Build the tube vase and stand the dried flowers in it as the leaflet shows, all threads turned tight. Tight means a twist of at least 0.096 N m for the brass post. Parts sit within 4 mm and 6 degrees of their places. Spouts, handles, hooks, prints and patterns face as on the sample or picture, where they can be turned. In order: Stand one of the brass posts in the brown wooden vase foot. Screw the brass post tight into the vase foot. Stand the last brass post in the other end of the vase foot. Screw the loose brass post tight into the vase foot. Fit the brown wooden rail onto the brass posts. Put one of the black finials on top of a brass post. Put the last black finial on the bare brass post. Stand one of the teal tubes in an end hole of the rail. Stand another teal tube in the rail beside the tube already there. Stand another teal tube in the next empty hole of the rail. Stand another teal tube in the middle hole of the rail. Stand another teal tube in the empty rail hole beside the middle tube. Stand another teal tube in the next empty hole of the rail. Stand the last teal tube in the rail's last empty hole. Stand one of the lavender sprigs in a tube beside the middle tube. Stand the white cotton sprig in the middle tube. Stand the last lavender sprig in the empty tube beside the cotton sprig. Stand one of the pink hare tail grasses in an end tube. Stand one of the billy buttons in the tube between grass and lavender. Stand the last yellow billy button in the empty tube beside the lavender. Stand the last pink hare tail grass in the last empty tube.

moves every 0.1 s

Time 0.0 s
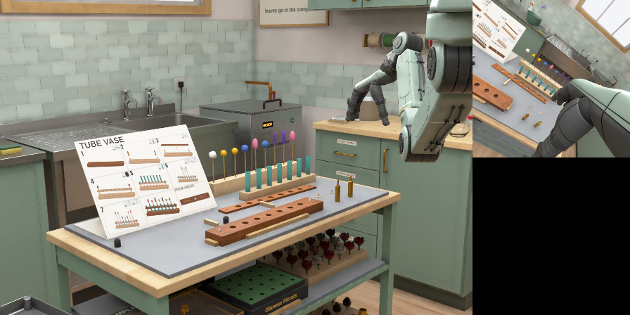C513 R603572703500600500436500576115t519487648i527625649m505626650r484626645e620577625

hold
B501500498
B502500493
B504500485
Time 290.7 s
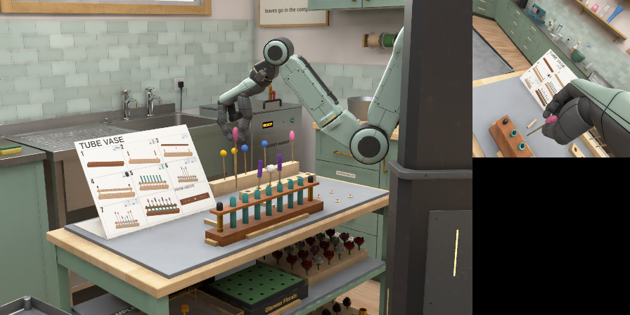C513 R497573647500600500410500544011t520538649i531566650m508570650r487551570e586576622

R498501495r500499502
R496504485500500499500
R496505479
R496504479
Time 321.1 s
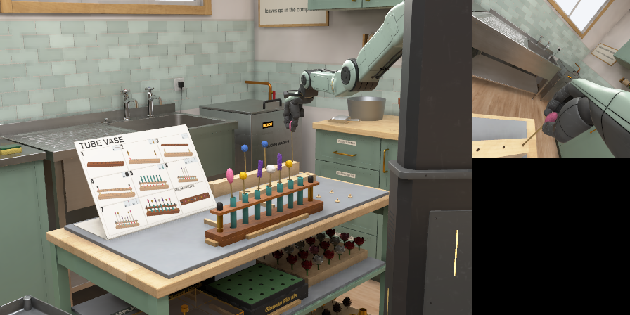C513 R555596816495598520476479595011t520541649i530572650m509571650r487549574e594537695

R500456491500498500500r500501497
R500461486500497500500
R499471478499495500500r500501498
R498480470499493500500
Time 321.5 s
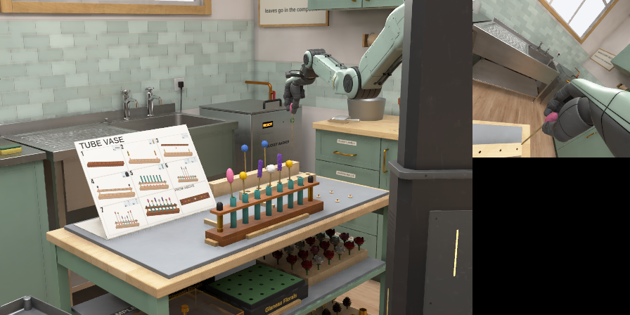C513 R555576810494598521472479594010t520541649i531571649m508571650r487550570e596543690

R499488463499491500500
R499495455499489500500
R498499450499489500500
R498501448499488500500
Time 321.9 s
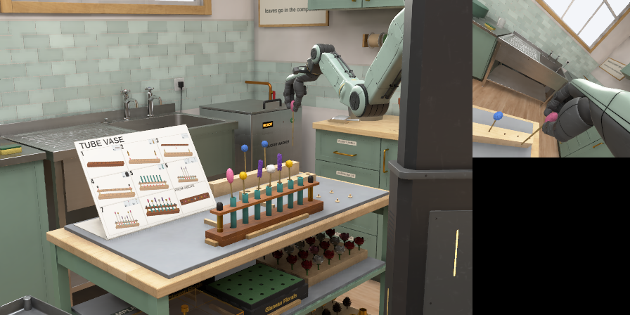C513 R554573793492598520460479589010t520541649i531571649m508571650r487551570e599556679

R498501448499488500500
R498502449499488500500
R498501448499488500500
R498501448499488500500
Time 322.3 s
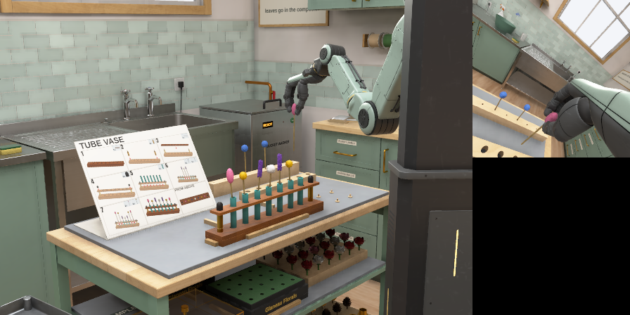C513 R553573770488598519445478581010t520541649i531571649m508571650r487551569e603567665

R497501448498488500500
R497502448498488500500
R498502449499488500500
R498501449499487500500
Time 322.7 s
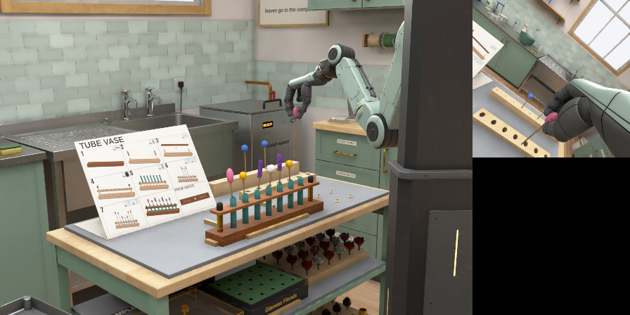C513 R551573744485598516430478568010t520541649i531571649m508571650r487551569e606574652

R498501448498487500500
R498501448498488500500
R497501448499488500500
R497501448499488500500
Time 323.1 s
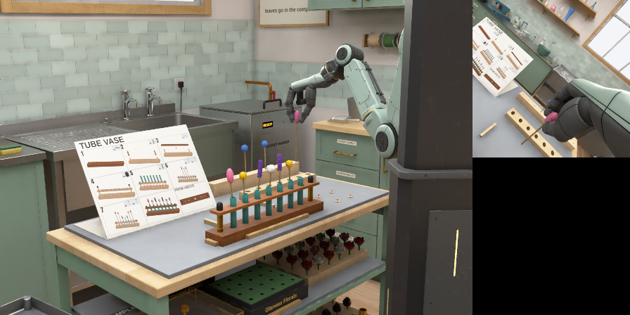C513 R550573721483598513419478554010t520541649i531571649m508571650r487551569e610578639

R498501449499488500500
R498501450499488500500
R497501455498489500500
R498501465498492500500
